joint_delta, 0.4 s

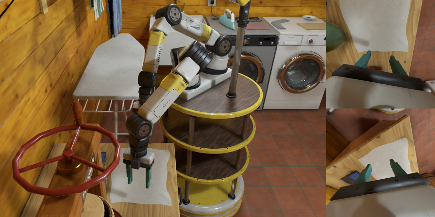R joints -71 63 27 93 -35 24 -2, 42 490 114, -16 29 -94, -89 -46 1, 64. L joints -35 -58 -127 83 -54 51 37, -188 723 104, -4 7 -100, -89 -46 1, 65. Camera -846 1279 986, 59 -61 -53, -72 -70 1

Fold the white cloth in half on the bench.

R488555497461480484471500 L483464482466486486532500
